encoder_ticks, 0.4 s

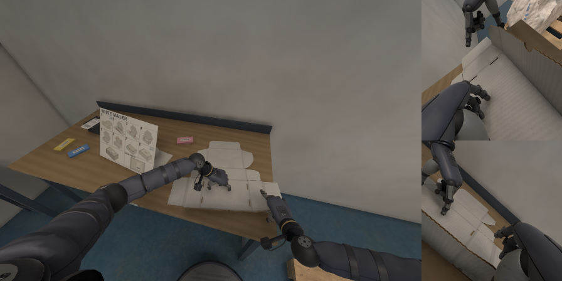R joints 32 64 -92 126 -39 -57 103, 403 -203 853, 43 8 -90, 88 17 44, 72, tips 15 -13 123, 15 106 124, 6 44 74, -10 40 66, -21 39 59. L joints 44 23 -68 82 74 -57 -45, 480 1 816, 2 1 -100, -2 100 1, 56, tips 15 1 124, 15 -98 124, 6 -44 74, -9 -40 66, -21 -39 59. Torso joints 764. Base. Head 6 43. Camera 127 8 1481, 72 7 -69, 10 -100 0
2414,2781,996,3480,1607,1394,3223,72,15,-13,123,15,106,124,6,44,74,-10,40,66,-21,39,59,2553,2313,1279,2985,2886,1403,1535,56,15,1,124,15,-98,124,6,-44,74,-9,-40,66,-21,-39,59,764,0,0,2048,2113,2543

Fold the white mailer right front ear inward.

2419,2776,998,3475,1617,1397,3218,72,15,-12,123,16,106,124,6,44,74,-10,40,65,-21,39,59,2550,2303,1264,2953,2871,1398,1531,38,15,-11,125,17,-71,126,6,-44,74,-9,-40,65,-21,-39,59,763,0,0,2048,2113,2543
